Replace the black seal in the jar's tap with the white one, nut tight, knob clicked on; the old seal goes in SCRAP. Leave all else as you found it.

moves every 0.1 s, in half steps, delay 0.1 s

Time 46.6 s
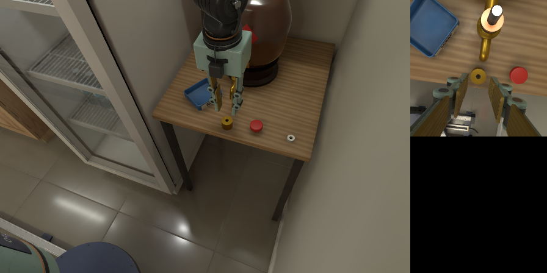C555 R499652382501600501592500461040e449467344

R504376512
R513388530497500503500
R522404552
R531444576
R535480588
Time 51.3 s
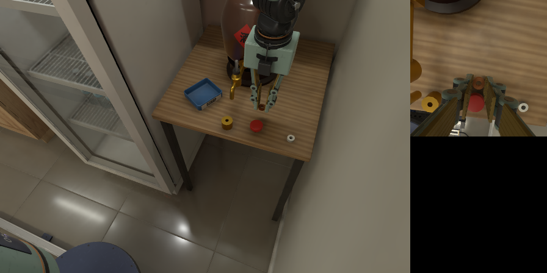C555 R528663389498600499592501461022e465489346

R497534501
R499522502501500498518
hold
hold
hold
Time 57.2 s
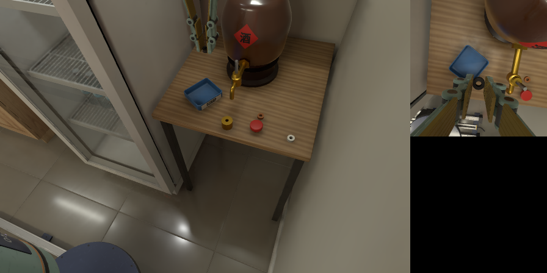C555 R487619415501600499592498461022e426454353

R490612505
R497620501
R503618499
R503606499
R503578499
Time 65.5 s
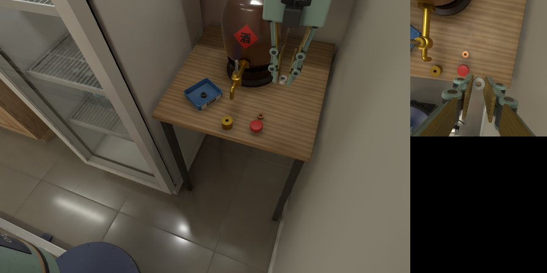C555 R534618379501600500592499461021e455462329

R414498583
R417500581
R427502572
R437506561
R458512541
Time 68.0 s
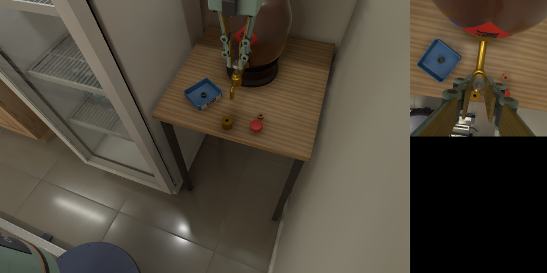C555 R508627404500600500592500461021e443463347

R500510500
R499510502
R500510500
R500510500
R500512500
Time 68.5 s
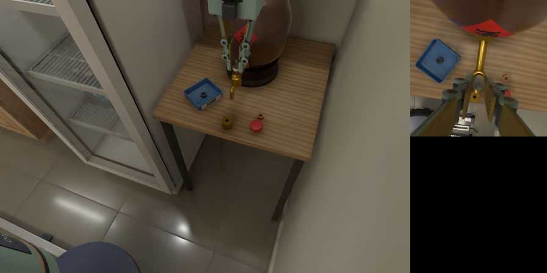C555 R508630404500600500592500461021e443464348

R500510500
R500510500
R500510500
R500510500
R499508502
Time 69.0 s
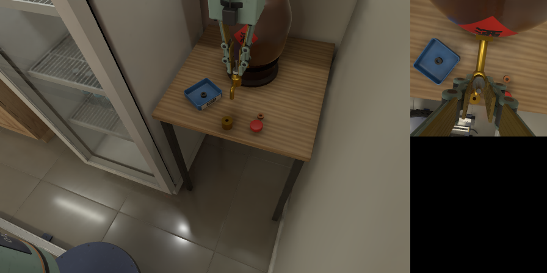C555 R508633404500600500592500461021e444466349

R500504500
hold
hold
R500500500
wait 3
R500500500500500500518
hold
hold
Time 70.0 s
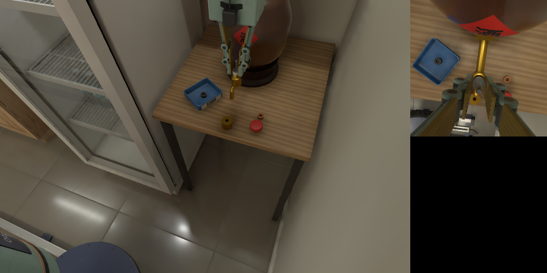C555 R508633404500600500592500461021e445466349

hold
hold
hold
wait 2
R500484500
R502466501
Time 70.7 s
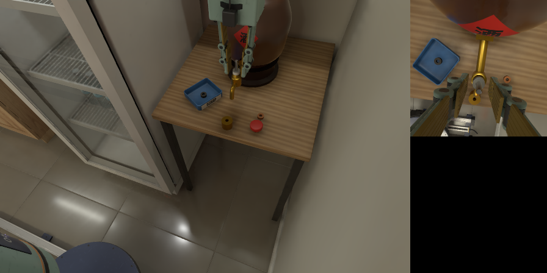C555 R508633404500600500592500461040e445466349

R502438501
R506426496
R524440481
R547470463
R568504449
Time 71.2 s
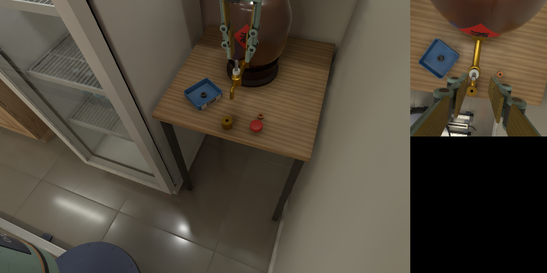C555 R512618401500600500592500461040e441459344

R576526444
R562566454500500500500
R540602469
R520620484
R509624492
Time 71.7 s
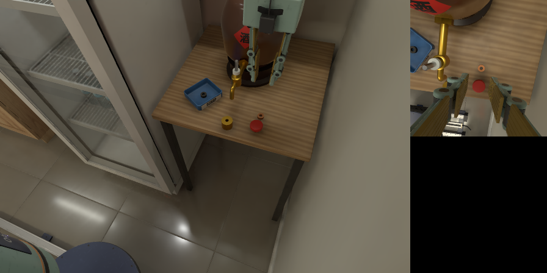C555 R528634390498600500592502461040e455469339

R503620499
R500610500
R497580501
R497550501
R498522499
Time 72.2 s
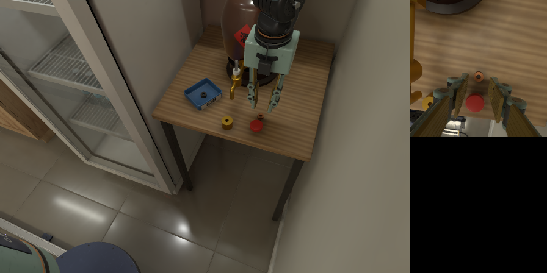C555 R528661389499600499592501461040e464487345

hold
R498500499
hold
hold
R500508500
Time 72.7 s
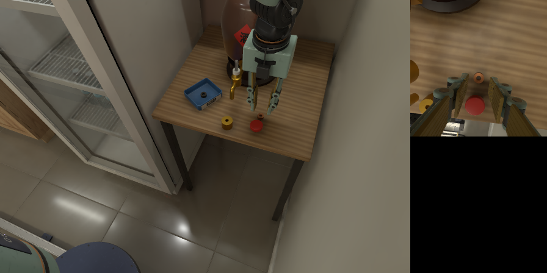C555 R528663389500600500592500461040e465488346

R500520500
R499534502
R499540502
R500536500
R500524500
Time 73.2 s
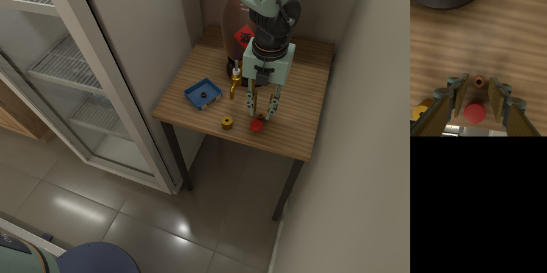C555 R528669389499600500592500461040e467493347

R498510499
hold
hold
R500500500500500500472
hold
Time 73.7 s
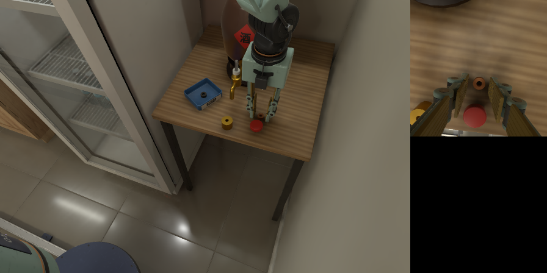C555 R528672389500600500592500461040e468495348

hold
hold
hold
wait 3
R500486500
R500468500
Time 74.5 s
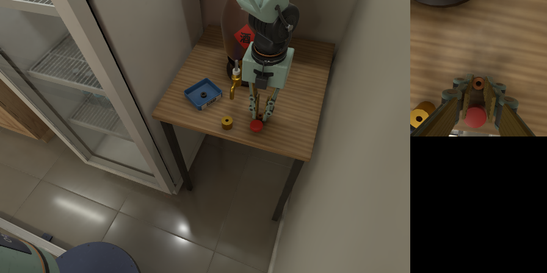C555 R528672389500600500592500461022e468495348

R500442500
R500424500
R500402500
R502390501
R500386500
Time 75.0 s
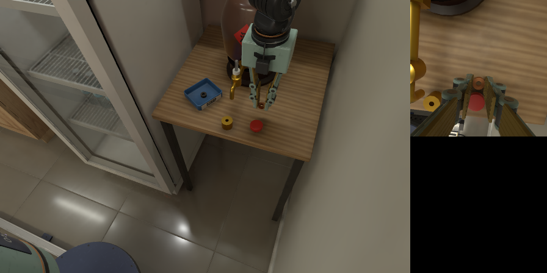C555 R528655389501600501592499461022e462483344

R497386503
R488388511
R475392519
R457418534
R439446547
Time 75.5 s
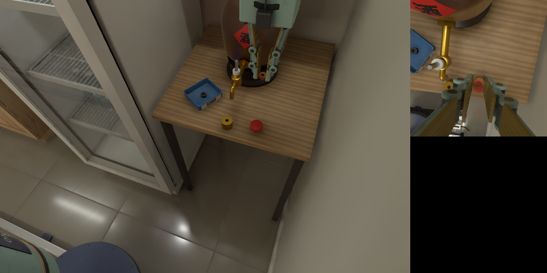C555 R525625391501600501592500461022e451464338

R431478552
R432498549
R457514534
R478518516
R492512506
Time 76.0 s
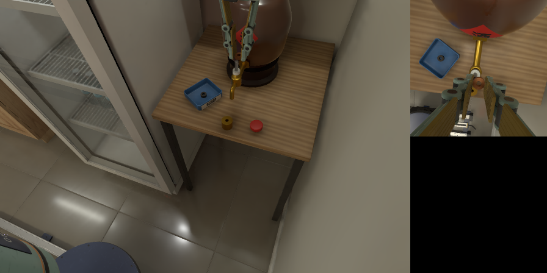C555 R509619403501600499592499461022e440459345

R497504501
hold
hold
hold
R502504501
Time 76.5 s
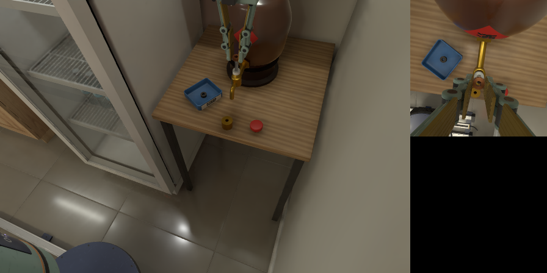C555 R508620404500600500592500461022e440459345

R502508501
R503510499
R501510498
R500510500
R499510502
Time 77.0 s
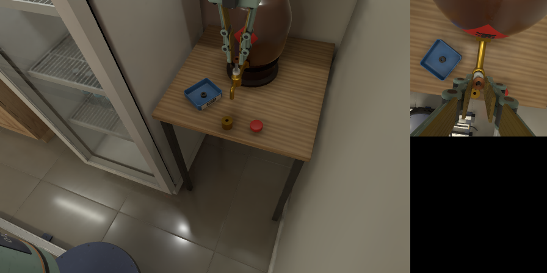C555 R509623404499600500592500461022e441460346

R500510500
R500510500
R500510500
R500510500
R500510500
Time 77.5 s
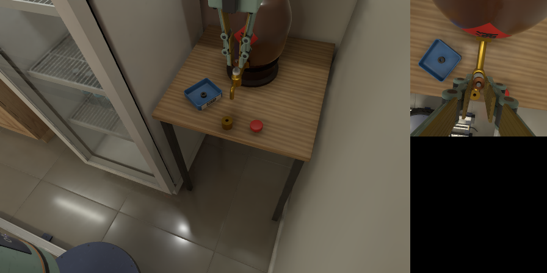C555 R509625404500600500592500461022e442462347

R500510500
R500510500
R500510500
R500510500
R500510500
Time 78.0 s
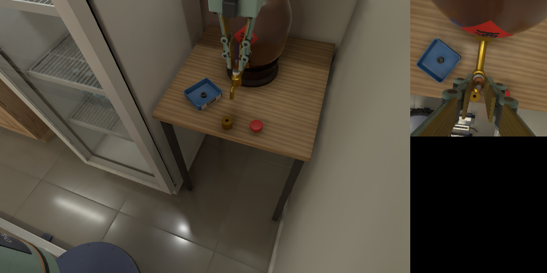C555 R509628404500600500592500461022e443463347

R500510500
R500510500
R500510500
R500508500
R500504500
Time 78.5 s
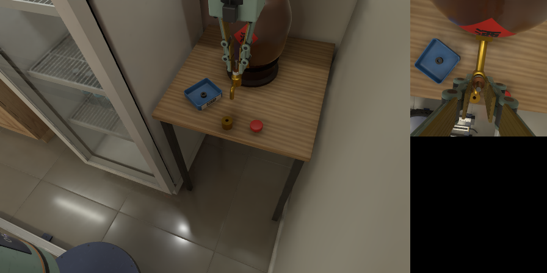C555 R509631404500600500592500461022e444465348

hold
hold
R500502500500500500518
hold
hold
hold
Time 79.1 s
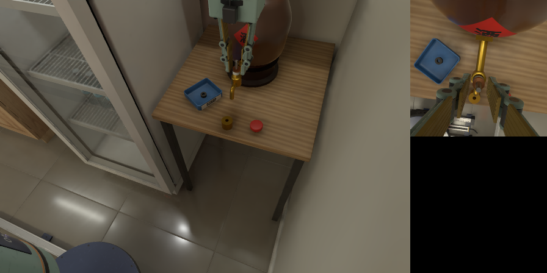C555 R509631404500600500592500461039e444465348

hold
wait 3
R500484500
R500466500
R499444497
R496436492500500500514
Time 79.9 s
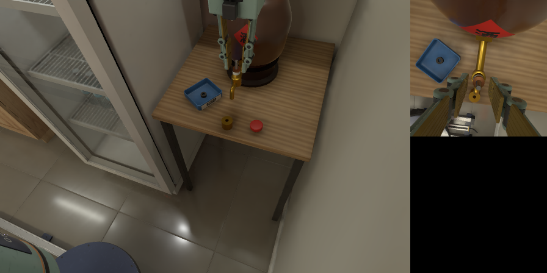C555 R509629404500600500592500461040e443463347

R486448468
R476476441
R467506423
R466530421
R473566438
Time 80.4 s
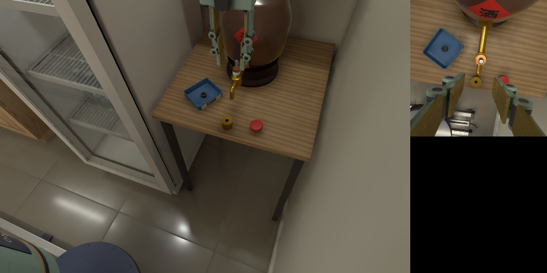C555 R504618393500600501592500461054e437452338

R482596460
R492612480
R497614490
R499610497
R498600499
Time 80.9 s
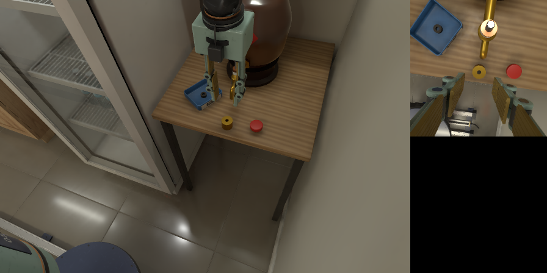C555 R499643382499600500592501461054e446462341

R500570500
R500542500
R500516500
R500506500
hold
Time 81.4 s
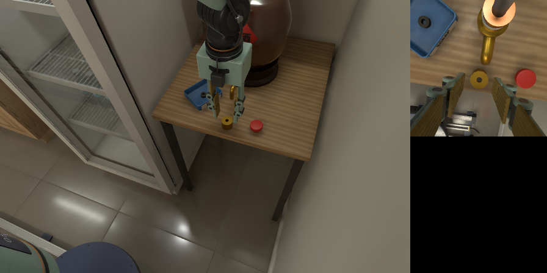C555 R499661382499600500592501461054e453474347

hold
R500510500
R500522500
R500536500
R501542498
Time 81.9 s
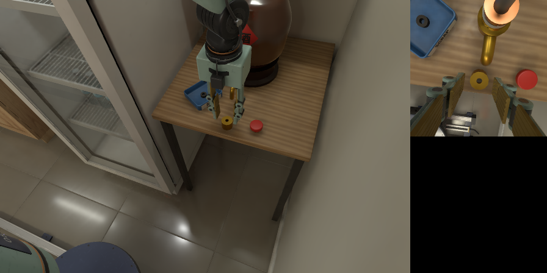C555 R499663382500600500592500461054e454475348

R501538498
R500526500501502498500
R500510500
R500504500
hold
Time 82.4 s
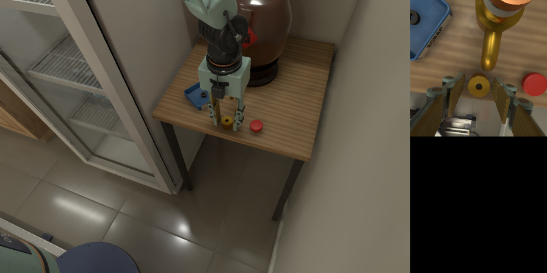C555 R499671382500600500592500461054e457481350

R500500500500500500474
hold
hold
hold
hold
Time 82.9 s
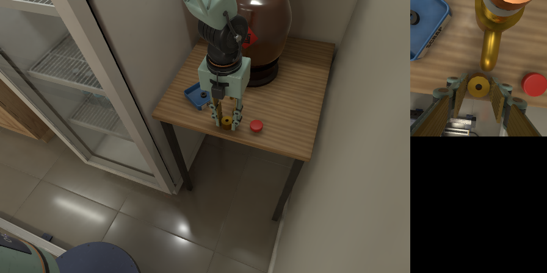C555 R499671382500600500592500461036e457481350

hold
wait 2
R500484500
R500466500
R500438500
R500418500
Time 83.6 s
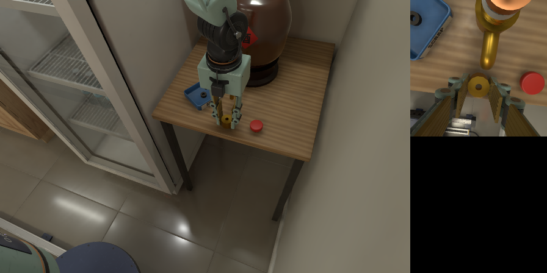C555 R499668382500600500592500461036e456479349

R498398499
R500390500499494502500
R500404500499472504500
R502426501497448503500
R503442503497434501500
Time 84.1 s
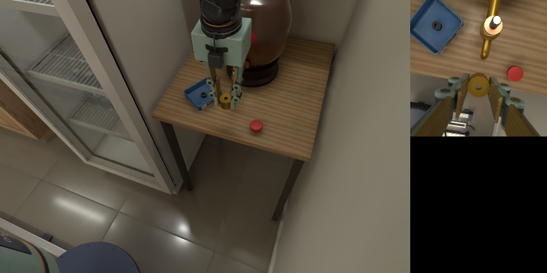C555 R499642382501600501595500469036e445460341

R501444504500428500500
R502448507500428500500
R504454508499428502500
R505460510499428502500
R506462513500428500500
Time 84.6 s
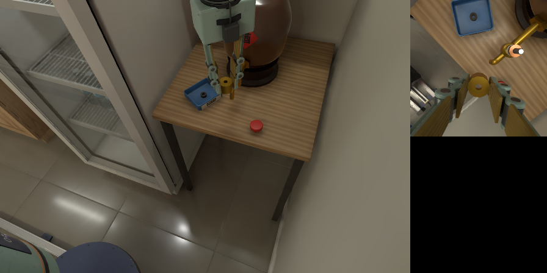C555 R499628383500600500596499529036e439452337

R507462517500428500500
R511462525500428500500
R513470530500428500500
R515480535500428500500
R516490539500428500500
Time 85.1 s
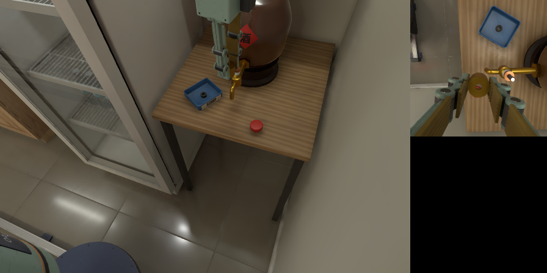C555 R502617389500600500548500588036e436450337

R517498542500428500500
R517500542503428499500
R518502540503432499500
R512502532503440499500
R509506522503452499500
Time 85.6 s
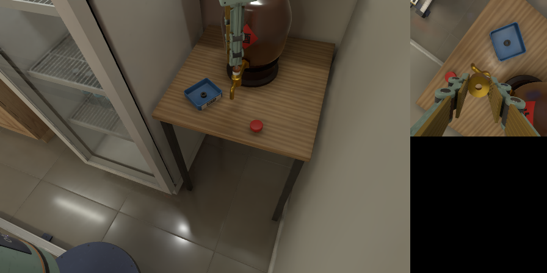C555 R507616400499600499482501598036e438456343

R507512515503466499500
R505516510503480499500
R501510504500490500500
hold
R500498500
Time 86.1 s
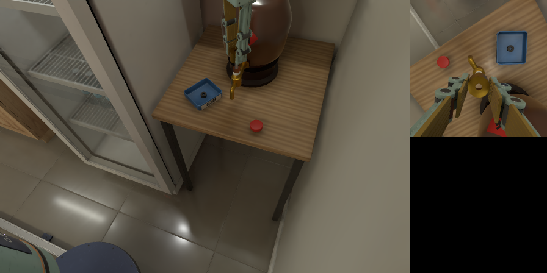C555 R509619404500600499454500589036e440459345

hold
hold
R500504500
R502508501
R502510501
R501510498
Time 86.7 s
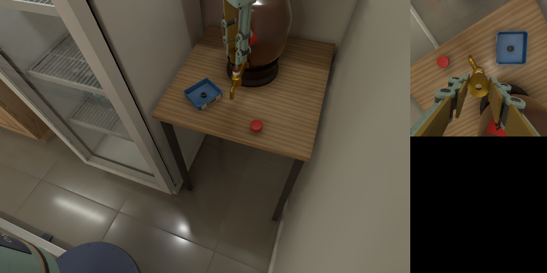C555 R509620404500600499454500589036e440460346

R501510498503500499500
R500510500
R498510499
R500510500
R500510500
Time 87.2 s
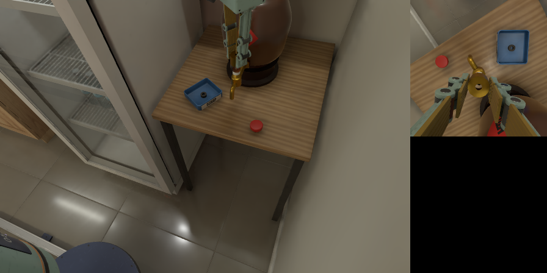C555 R509623404500600500454500589036e441461346

R500510500
R500510500
R500510500
R499510502
R499510502
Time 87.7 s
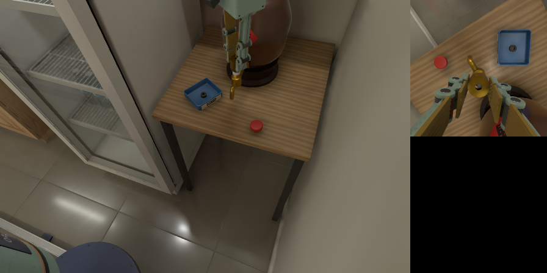C555 R509626404500600500454500589036e442462347

R500508500
R500508500
R500510500
R500512500
R501510498
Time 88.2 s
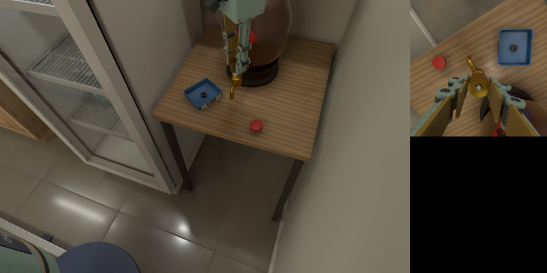C555 R509629404500600500454500589036e443464348

R500510500
R500510500
R500510500
R500510500
R500508500
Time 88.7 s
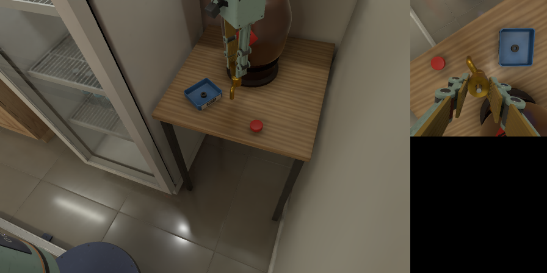C555 R509632404500600500454500589036e444466349

hold
R500500500
hold
hold
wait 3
R501500498500536500500
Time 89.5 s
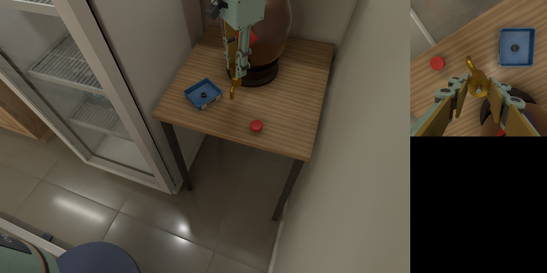C555 R509633404500600500454500589036e444466349

R501500498500570500500
R501500498500580500500
R501502498500580500500
R501502498500580500500
R501502498500582500500
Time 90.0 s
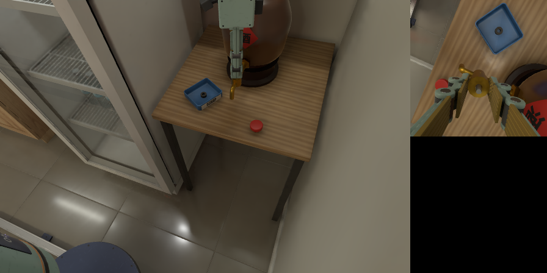C555 R509633404500600500517500599036e444466349

R501502498500582500500
R501502498500580500500
R501502498500580500500
R499504497500580500500
R499504497500582500500
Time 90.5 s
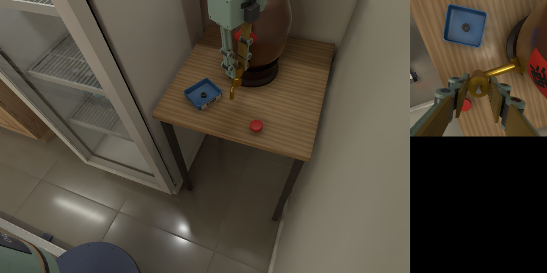C555 R509633404500600500581500558036e444466349

R501504498500582500500
R501504498500580500500
R501504498500580500500
R500502500500580500500
R500502500500582500500
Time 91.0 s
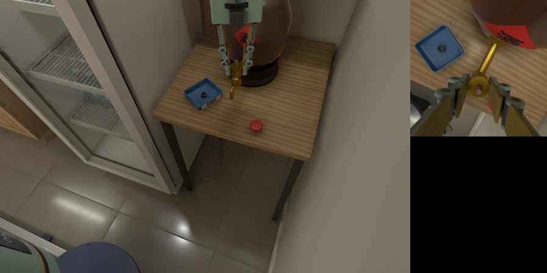C555 R509633404500600500599500484036e444466349

R500502500500582500500
R501502498500580500500
R500502500502580501500
R500502500500580500500
R500502500500580500500
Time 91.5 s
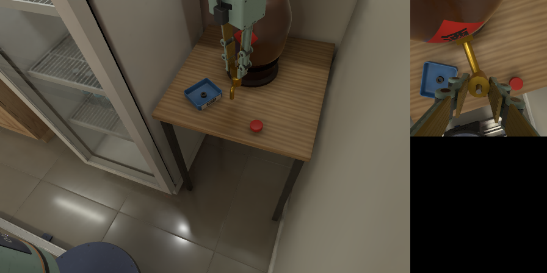C555 R508633404500600500559500419036e444466349

R500502500500580500500
R500502500500580500500
R500502500502580501500
R500502500502580501500
R500502500500582500500
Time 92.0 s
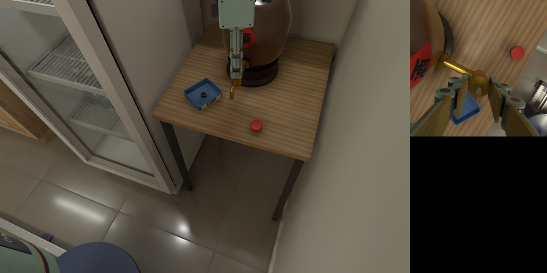C555 R508633404500600500485500401036e444466349

R500502500500582500500
R500502500500580500500
R500502500502580501500
R500502500502580501500
R501502498500580500500
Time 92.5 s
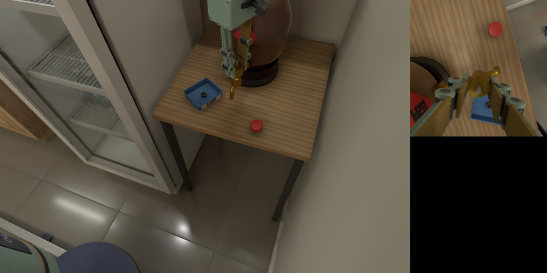C555 R508633404500600500425500434036e444466349

R500502500500580500500
R500502500500580500500
R500502500500580500500
R501502498500580500500
R501500498500582500500
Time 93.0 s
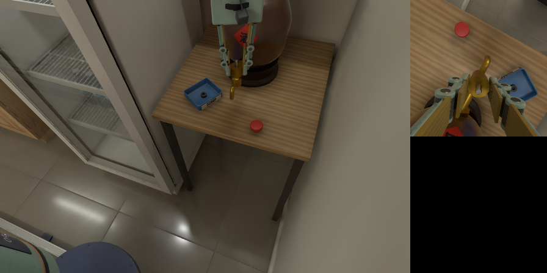C555 R509634404500600500401500513036e444466349

R501500498500582500500
R501500498500562500500
R501500498500528500500
hold
hold
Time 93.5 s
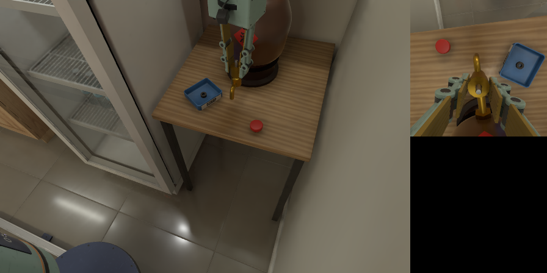C555 R509634404500600500421500561036e445466349

R500500500500500500500
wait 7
R500500500500500500510
R500500500500500500509
hold
hold
hold
R500500500500480500500
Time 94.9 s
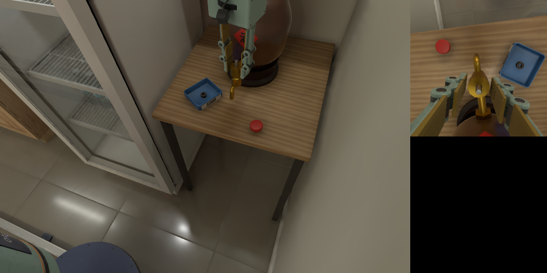C555 R509634404500600500421500561045e445466349

R500500500500450500500
R500502500500434500500
R500502500500428500500
R500500500500424500500
R500498500500422500500
